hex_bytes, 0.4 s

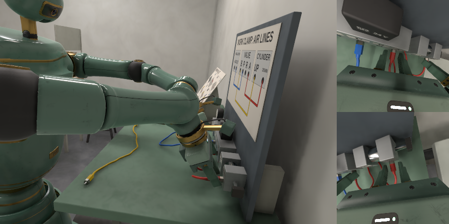R 139 299 444, 52 85 8, -13 18 -97, 30. L 160 299 588, 47 82 -33, -12 -31 -94, 30. Base. Camera 368, 2 30 95, 100 -7 0

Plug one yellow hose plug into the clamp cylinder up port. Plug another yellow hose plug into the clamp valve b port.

8007C165E5D4852AEBBB381776A629A6686E54CBB4800800800
